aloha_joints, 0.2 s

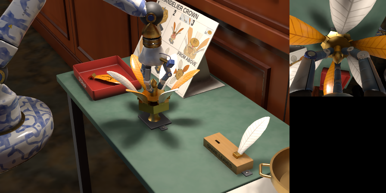R joints -21 41 -41 91 30 59 170, 561 -58 934, 0 0 -100, -95 31 0, 24, tips 0 -20 146, 17 10 145, -18 10 146. Torso joints 526. Base. Camera -54 -1323 1694, 36 79 -49, 90 -44 -4
[-0.369, 0.709, -0.712, 1.595, 0.522, 1.037, 2.962, 0.17, 0.000, -0.020, 0.146, 0.017, 0.010, 0.145, -0.018, 0.010, 0.146, 0.526, 0.000, 0.000, 0.000]

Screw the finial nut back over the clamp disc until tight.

[-0.368, 0.708, -0.710, 1.591, 0.518, 1.041, 2.765, 0.18, 0.000, -0.021, 0.146, 0.018, 0.010, 0.145, -0.019, 0.011, 0.146, 0.527, 0.000, 0.000, 0.000]
